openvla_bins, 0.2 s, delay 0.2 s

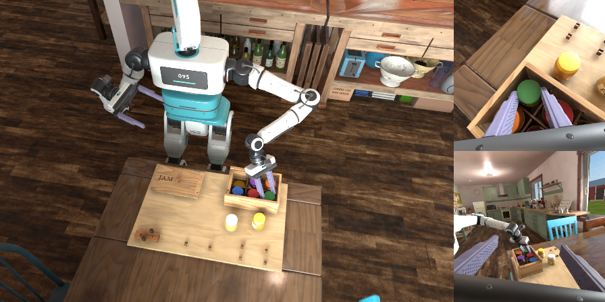R -304 -158 1325, 88 42 -22, -47 81 -34, 128. L 179 188 1439, 27 86 43, -82 44 -37, 47. Base. Camera 1325, 2 -62 -79

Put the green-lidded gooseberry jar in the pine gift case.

128 128 128 128 128 128 255 128 128 129 127 128 128 123 128 128 128
